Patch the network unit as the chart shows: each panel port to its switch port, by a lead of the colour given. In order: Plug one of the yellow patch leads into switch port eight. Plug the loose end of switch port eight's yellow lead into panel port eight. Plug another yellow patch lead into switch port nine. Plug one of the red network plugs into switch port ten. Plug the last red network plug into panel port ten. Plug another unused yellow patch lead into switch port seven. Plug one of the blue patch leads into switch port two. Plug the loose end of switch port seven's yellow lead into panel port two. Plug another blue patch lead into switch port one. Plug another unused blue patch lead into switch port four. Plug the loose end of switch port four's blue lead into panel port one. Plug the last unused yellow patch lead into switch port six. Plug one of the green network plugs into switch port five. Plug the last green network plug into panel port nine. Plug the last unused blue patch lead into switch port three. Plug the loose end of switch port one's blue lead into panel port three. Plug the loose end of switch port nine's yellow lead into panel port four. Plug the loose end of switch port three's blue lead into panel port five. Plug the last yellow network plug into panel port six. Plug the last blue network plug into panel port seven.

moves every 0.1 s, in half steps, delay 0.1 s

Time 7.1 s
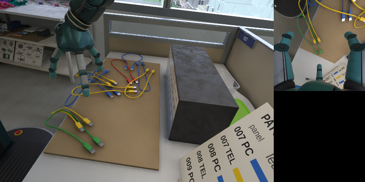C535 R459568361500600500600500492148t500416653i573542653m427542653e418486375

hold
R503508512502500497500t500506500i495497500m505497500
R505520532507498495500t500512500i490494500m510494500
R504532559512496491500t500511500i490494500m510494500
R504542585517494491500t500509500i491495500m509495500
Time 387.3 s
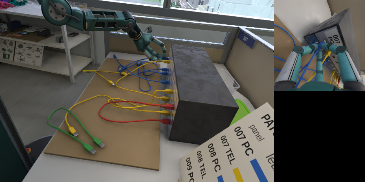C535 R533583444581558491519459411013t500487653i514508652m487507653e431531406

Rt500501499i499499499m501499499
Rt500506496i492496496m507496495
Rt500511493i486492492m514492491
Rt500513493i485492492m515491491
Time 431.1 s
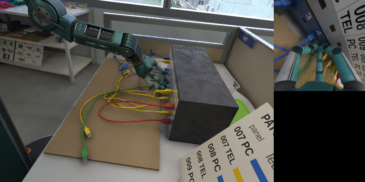C535 R533597403576564490521461410006t500486651i503502648m486508651e430532393

R490508500t500498500i502501501m499501500
R486508502499500494500t500498500i503502501m499501500
R483510502499500494500i502501500
R483510502499498494500
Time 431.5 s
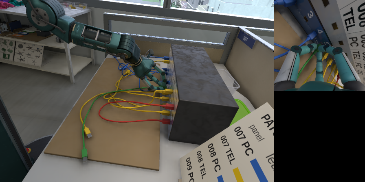C535 R531598402578562490521461410011t500483652i505503649m485509651e428533393

R484510500499500494500t500501500
R490508500501500496500
Ri497498498m501499500
hold
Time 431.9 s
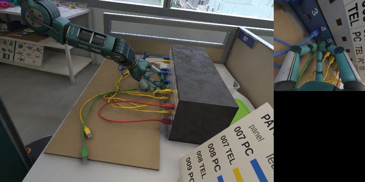C535 R528599403580559491519459411013t500483652i509505650m485509651e424533394

Rt500500501i503502502m499500501
Rt500503501i504502502m502499501
Ri504502502m502499501
Rt500505500m503498501
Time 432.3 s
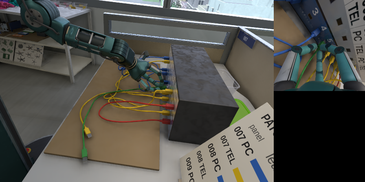C535 R528599403580559491519460411013t500484652i510506651m486508652e424534394

Rt500505500m503498501
Rt500505500i501501501m504498500
Rt500500499
Rt500506497i494496497m508496496
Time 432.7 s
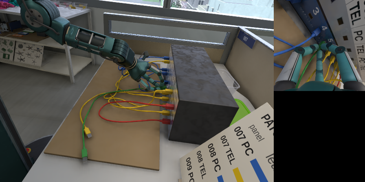C535 R528599403580559491520460411009t500489653i513507652m489507653e424534394

Rt500511494i487493493m513492492
Rt500512495i487492493m514492492
Rt500512494i486492492m514492491
Rt500513493i485491491m516491490
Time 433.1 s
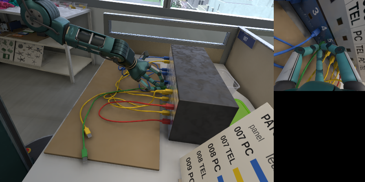C535 R528599403580559491519460411007t500490652i512507652m490506653e424534394

Rt500514492i484491490m518490488
Ri483490490
Rm518489488
hold
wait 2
